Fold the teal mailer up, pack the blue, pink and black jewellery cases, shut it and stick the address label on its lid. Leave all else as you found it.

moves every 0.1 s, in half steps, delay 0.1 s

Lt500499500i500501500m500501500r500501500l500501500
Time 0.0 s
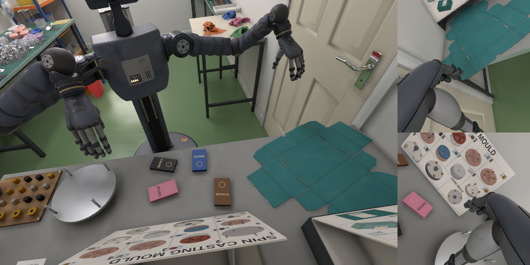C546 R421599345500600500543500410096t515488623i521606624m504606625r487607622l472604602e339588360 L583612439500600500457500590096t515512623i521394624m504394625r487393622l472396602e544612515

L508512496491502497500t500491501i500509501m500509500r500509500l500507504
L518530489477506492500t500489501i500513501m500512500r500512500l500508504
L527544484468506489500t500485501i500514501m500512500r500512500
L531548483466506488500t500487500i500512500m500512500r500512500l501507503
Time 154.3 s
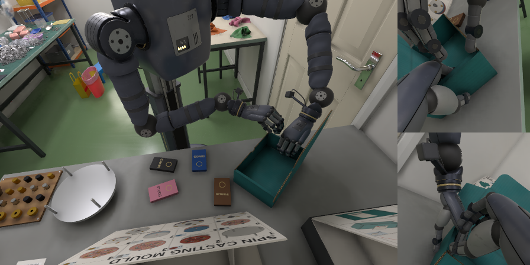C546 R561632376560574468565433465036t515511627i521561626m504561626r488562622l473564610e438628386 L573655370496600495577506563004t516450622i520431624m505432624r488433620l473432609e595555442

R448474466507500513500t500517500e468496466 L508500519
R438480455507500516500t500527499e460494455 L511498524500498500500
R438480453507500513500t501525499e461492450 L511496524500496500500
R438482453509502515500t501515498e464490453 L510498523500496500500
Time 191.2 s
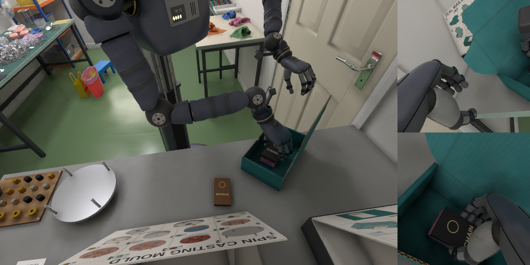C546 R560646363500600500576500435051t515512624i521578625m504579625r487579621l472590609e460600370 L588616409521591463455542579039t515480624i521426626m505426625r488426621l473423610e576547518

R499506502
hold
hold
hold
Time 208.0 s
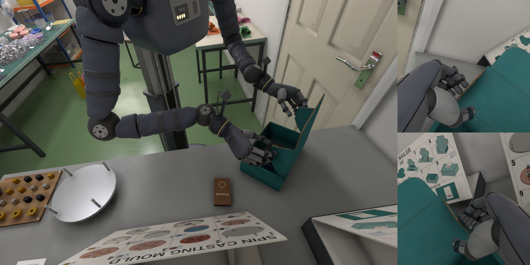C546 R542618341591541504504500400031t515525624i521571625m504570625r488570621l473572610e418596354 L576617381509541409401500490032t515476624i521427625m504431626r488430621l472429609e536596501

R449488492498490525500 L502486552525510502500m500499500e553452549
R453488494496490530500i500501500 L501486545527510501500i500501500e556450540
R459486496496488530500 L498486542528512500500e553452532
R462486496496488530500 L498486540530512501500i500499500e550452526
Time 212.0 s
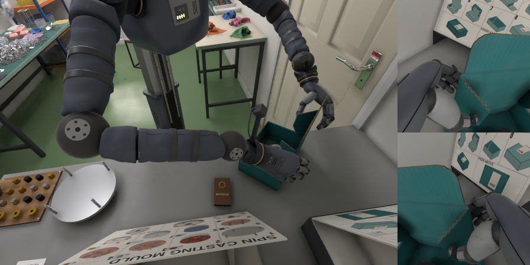C546 R557619334549567556575500434051t515512625i521577625m504577625r488578621l472579609e438565314 L584619368455567441420500560051t515488625i521422625m504423626r488422621l473420609e581567488

R504500504i500496500m500495500r500495500l500494500 L497500494i500505500m500505500r500504500l500505500
R506500503i500496500m500495500l500494500 L499500496i500505500m500505500r500504500l500505500
R506500503t501500501i500495500m500494500r500496500l500494500 L500500494i500505500m500505500r500504500l500505500
R506500503i500496500m500495500r500496500l500495500 L500500494t501499500i500505500m500505500r500504500l500505500
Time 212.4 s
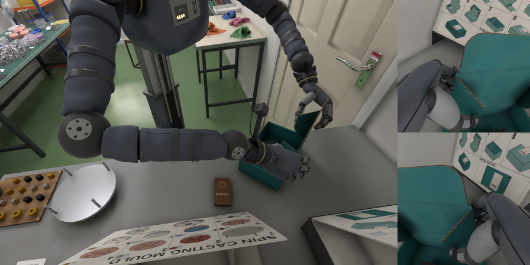C546 R558619334549567556575500434046t514511624i521573625m504572625r488573621l472572609e439565314 L583618366455567441420500560046t514489625i521428625m504428625r488427621l472426609e581568487

Ri500496500m500495500r500496500l500495500 L499500496i500505500m500505500r500504500l500505500
R504500501i500495500m500494500r500496500l500495500 L499500496i500505500m500506500r500504500l500505500
R504500501m500495500r500496500l500495500 L500500494i500505500m500505500r500504500l500505500
R504500501i500496500m500495500r500496500l500495500 L500500494i500505500m500506500r500504500l500505500
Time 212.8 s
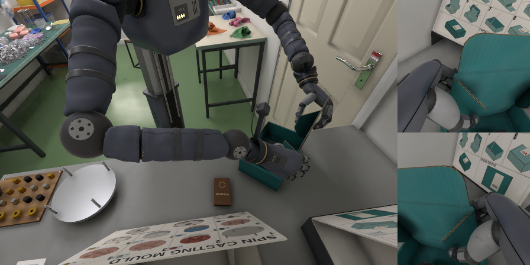C546 R559619334548567556576500434041t514511625i521568625m504565625r488568621l472566609e440565314 L583618365455567441420500560040t514489624i521434625m504434626r488432621l472432609e580569487

R504500501i500495500m500494500r500496500l500496500 Li500505500m500500499r500504500l500505500
Ri500495500m500499500r500496500l500495500 L499500499t501489499i500503499m500502499r500508500l500505500
Ri500495500r500496500l500496500 Lt502478497i499507497m500504498
Ri500495500m500502499r500496500l500495500 Lt503468493i499512495m500507497
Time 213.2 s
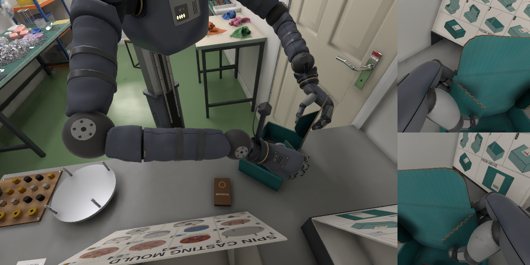C546 R559619334548567556576500434036t514510625i521562625m504560626r488563621l472560609e441565314 L583619365455567441420500560036t514489624i521438626m504437625r488437621l472438609e580569486

Ri500497500r500496500l500495500 Li499513495m500507497r500504498
Rt501517498i500495498m500496499r500494500l501500500 Lt502485497i500514496m501509498r500505498l500503500
Rt502529495i499491496m500492498 Lt500498501m500505500r500501500l500505500
Rt503535492i499488495m500491497r500496499l500502500 Lt499504502i500507499m500502501r500498501l500506500
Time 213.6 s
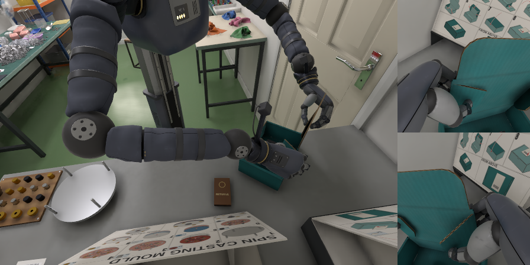C546 R559619334549567556576500434034t514511625i521558625m504562625r487559622l472555609e441566315 L583619365455567441420500560004t516464620i521446623m504445622r488443620l472441609e580569486

Rt503523494i499489495r501494498 Lt499500500i499507498m500502500r500498501
Rt501508498i500489497m500494499r501494497l500495500 Lt499496499i499505498m500502500r500501500
Rt500504500i500488497m500493499r500499500l500494500 Lt499499500i500502500m500500501r500500501
Rt500506499i499488496m500493499 Lt499496499i500505499m500504500l501504500
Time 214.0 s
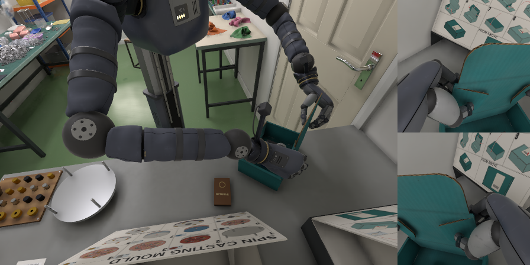C546 R559619334549567556575500434004t516534621i520552623m504554623r488554621l472556609e441566315 L583618364455567441420500560005t515469622i521449623m504448623r488443621l472447609e580569486

Rt500506499i499491497m500496499 Lt499494499i500506499r500501500
Rt500512497i499488496m501493498r500499500l500497500 Lt499495500
R499498501r500499500l500498500 Lt500492498i499507498m500504499l500502500
Rt500513497m501493498 Lt500488497i499508497m500505498r500501500
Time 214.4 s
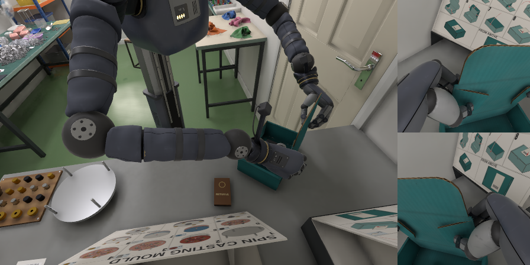C546 R559619334549567556575500434003t515531623i521548624m504550624r488554621l472550609e441566315 L583618365455567441420500560004t514469623i521451624m504450624r488444621l473450609e580569486

Rt500516496m500493498r500499500 Lt501485495i499508497r500501500
Rt501520494i496488495m500493497 Lt501482494i499509496m501506497r500502499
Rt501524492i496487494m500492496r500498499 Lt501479493i499511495r500502499
R503500500i496486493m501492495 L504502496t502478492i498512494m501507496r500502499
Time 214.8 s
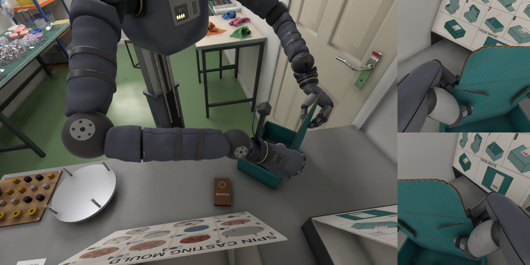C546 R559619334549567556575500434002t515530623i523547624m504548625r488552621l472549609e440565314 L583618365455567441420500560003t514469623i521452624m504450624r488445621l472451609e580569486

R507500496 L508500489t501481493i498510495
R510502490t502519494i498488494 L511500486t501478492i497512494
R510502487500502500500t502521493i499485493m502491495 L512502484500502500500
R510502487t502523492 L510502484t501481494i499514495m501509497
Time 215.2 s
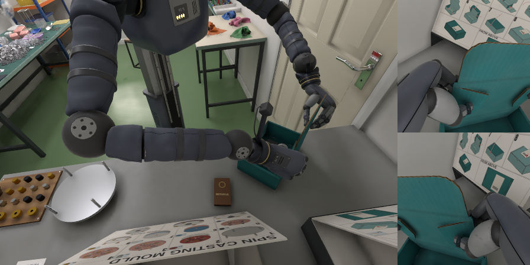C546 R560618333549567556576500434002t514531624i519547624m503548625r488551620l472549609e442565314 L585618363455567441420500560002t514468623i521451624m504450624r488447620l472451609e581568484

R510502487500502500500t502520493i501486493m502492495 L510500484500502500500t501484496i498512496r500499501
R510502487t502523492i499484492m503492495 L508502486t501484495
R511502486500502500500 L510504484500502500500t502480493i502515493m499509495r500500501
R510500490t500515495i500489495m501494496r500501501 L508504489t502476491i502515493r500502499
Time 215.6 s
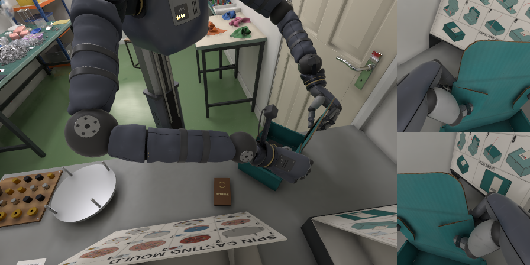C546 R562618331549567556575500433002t515531624i520547625m504547624r488551620l472549609e444564314 L587618360454567441421500561002t513469624i518452625m506452625r488446621l472451609e583566480

Rm498495497 Lt502474491i501515493m500508495
Rt499518494i497488494m498494496 Li500513494r500502499
Rt500522493i494488494m500493496r500499500 L499502499
R501500501t500523492i495487494 Lt501476492i498513494m500509495
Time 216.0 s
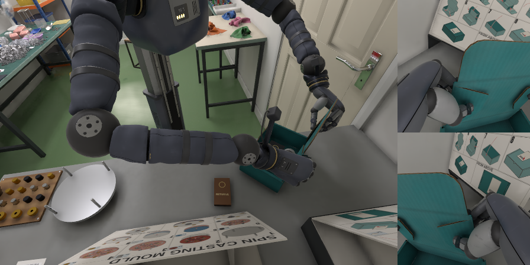C546 R563619329550567555574501433002t515529624i525546624m505546624r488552621l472549609e445563313 L588618359454567442422500562002t514469624i521452625m505452625r488448620l472451609e584565479

R496502504t501511497i499494497m500497498 L494502503t500488496i498506497m499505497
R486502512t501499500i502500500m499500500r500501500 L489502511t499500500i499500500m499500500r500499500
R485502510500502500500t501498500i503501501m500501500r500503500l500502500 L489500514t499502500i498499500m499499500r500498500l500498500
R489502503t501497500i503505502m500503500r500504500l500504500 L499502513t500502500i499497500m500497500r500496500l500496500
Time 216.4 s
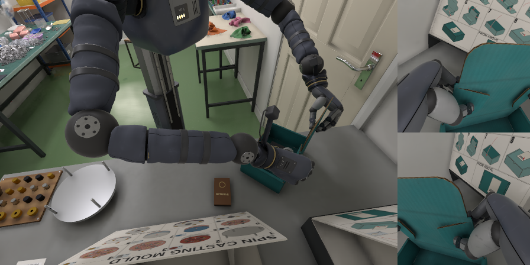C546 R562618330550567555574500433003t515529624i523546624m505547624r488551621l472549609e443564314 L587618360454567442422500562003t514470624i522452625m506451625r488448620l472451609e584565480

R493502496t500497500i503507502m500504500r500505500l499505500 L506502508t500503499i499495500m500496499r500495500l499495500
R496500493t500493500i502514500m500512501r500512501l499514501 L509502506500502500500t500506500i500486500m500487501r500490501l500487500
R493500490t500485500i499525499m499524500r500517501l499519501 L509500508t500515500i500472500m499476499r500484501l500476500
R491500489t500477499i497530497m499530499r500520501l501527500 L509498511t501523499i499473499m499474499r500481502l500475501
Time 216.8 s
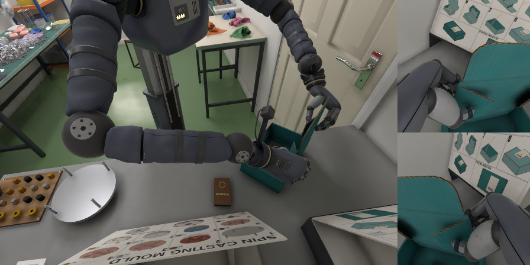C546 R560619330550567555574500432016t515523624i526553627m505554625r488557621l471555609e441565314 L588619362454567442422500562015t514476624i521446625m506445625r488442620l472445609e584565482

R490498487t500478498i496522498m499517499l501518500 L510498513t502523498i499481499m499484499r500486501l500483500
R487500485t500484498i496510500m499510500r500511500l501513499 L513500515t502517498i500493500m499491500r500488500l501489499
R483500480t501499500i498501501m500502501 L517500520t500501500
R480500478t502506502i499499501r500504500 L519500524t500494502
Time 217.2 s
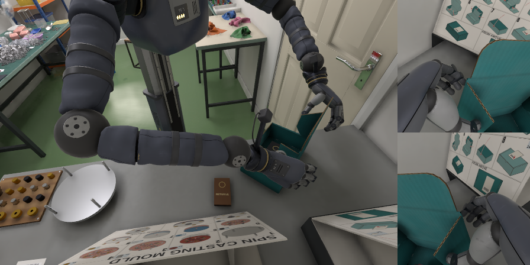C546 R558619327550567555574500432067t515499623i522582624m504579625r488577622l472581610e439562313 L590619365453567442422500563065t516500623i521419625m505421625r488423622l472420610e585562484

R468492467t502509501 L529492536t499491501
R454482453t499509501 L540480553t500492501e527424524
R445468447497500500500t498508500 L549468562503500497500t500492500e531402522
R441460449492502500500t498507500 L549460559508500491500e526400519
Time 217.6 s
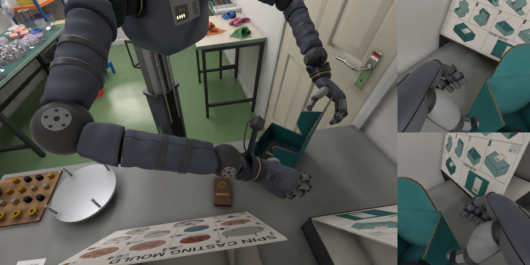C546 R551617319550567555574500432060t517506624i521581625m504581625r488581622l472584609e435553309 L597617373453567442422500563059t515493624i521419625m504419625r488419621l473417609e589552488

R454464475490502502500 L533466538513500490500e514432514
R475472498484502502500t500502500 L514474511515502490500e503478508
R489476506482502502500 L506482494518502487500e499502501
R492476506480504503500 L505484489517500486500
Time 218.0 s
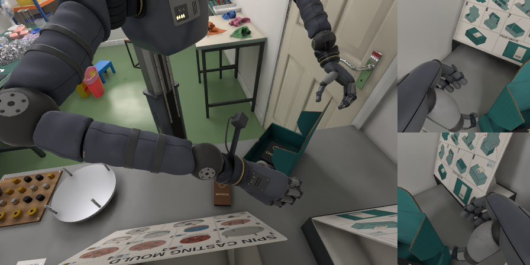C546 R541609313551572548573495431054t515512624i521581625m504581625r488581622l472584609e425548308 L605610381458575448422500563054t515488624i521419625m504419625r488419621l473417609e592538491

R496472513475506503500 L508480483521500481500
R495466520467508502500 L507476479527502478500
R495462523465508502500 L507472473529502476500
R495462523466508503500 L505474474529500476500
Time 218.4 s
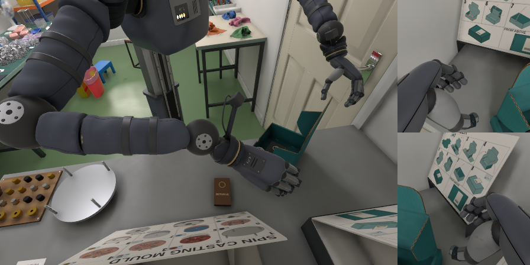C546 R540603315551581531570483430054t515512624i521581625m504581625r488581622l472584609e419553312 L606606379469587462423500563054t515488624i521419625m504419625r488419621l473417609e593537488

R496462524466508503500 L505474474529500476500
R496464524466508503500 L505476474529502476500e510468440
R496466524466508503500 L505476474528502477500
R498466525466508503500 L505474472528500477500
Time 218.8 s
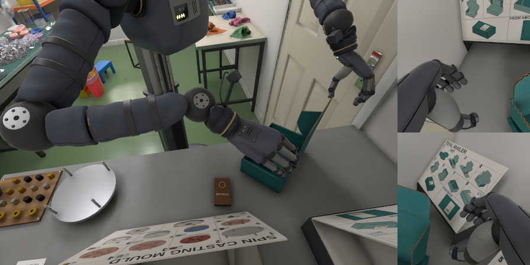C546 R538595319550587505566466433054t515512624i521581625m504581625r488581622l472584609e419557313 L608601374486598483423500564054t515488624i521419625m504419625r488419621l473417609e596532476

R499466527465508502500 L502474469529500476500
R503468528465508502500 L500476466529502476500
R512472534466506501500 L494474455529502476500
R525476541467506499500 L485474444527502478500
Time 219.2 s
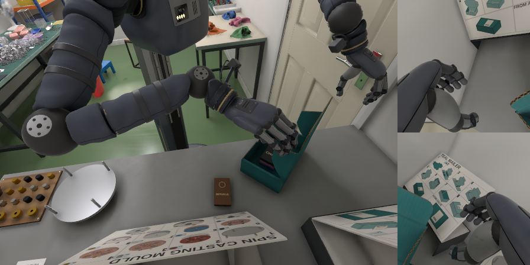C546 R538587324548585478562450440054t515512624i521581625m504581625r488581622l472584609e426563314 L610595368504600505423500564054t515488624i521419625m504419625r488419621l473417609e595527460

R546486550473506496500 L469478434e476482413
R566500558477504492500 L455484431500500500500
R576512551483502489500e587546540 L448492433489500509500
R577520538489500489500e573532534 L445498436482500516500
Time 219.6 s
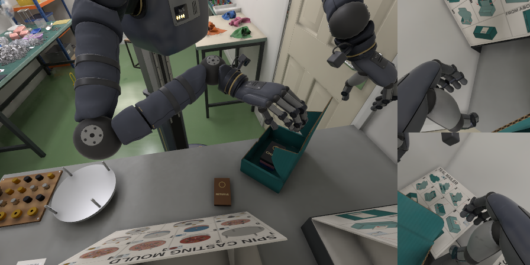C546 R548584333550577459558436450054t515512624i521581625m504581625r488581622l472584609e443574321 L604590354513598516424500565054t515488624i521419625m504419625r488419621l473417609e591523441

R572524514490500487500e556522529 L445496436479500519500
R562524496490500487500e540514522 L448496439482500516500
R537516491 L468498461489500509500
L490498487494500503500
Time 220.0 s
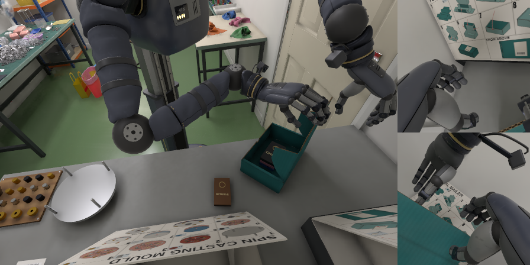C546 R564588338556568452551427456054t515512624i521581625m504581625r488581622l472584609e456580327 L592590340501600502424499565054t515488624i521419625m504419625r488419621l473417609e587527433

hold
hold
hold
hold
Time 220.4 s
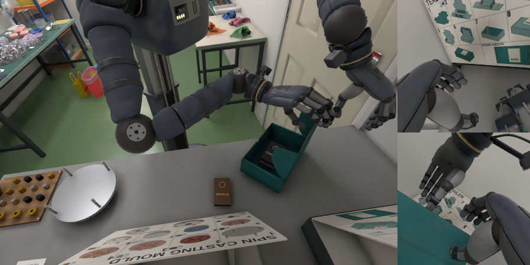C546 R565589337556567452551426456054t515512624i521581625m504581625r488581622l472584609e457580327 L590589338500600500424500565054t515488624i521419625m504419625r488419621l473417609e587527433

R500502497
hold
R500500500499500499500
hold
